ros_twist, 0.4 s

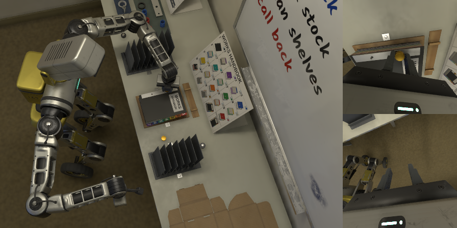R 355 -414 247, 0 0 -100, 34 -94 0, 44. L 473 175 72, 0 0 -100, 100 6 0, 26. Base. Camera 501 -643 1916, 1 35 -94, 99 15 6

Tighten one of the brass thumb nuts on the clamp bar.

right_twist: {linear: {x: 0.000, y: 0.000, z: 0.000}, angular: {x: 0.00, y: 0.00, z: 0.00}}
right_gripper: {position: 0.044}
left_twist: {linear: {x: 0.000, y: -0.001, z: 0.000}, angular: {x: 0.02, y: -0.01, z: -1.87}}
left_gripper: {position: 0.000}
cmd_vel: {linear: {x: 0.000, y: 0.000}, angular: {z: 0.000}}
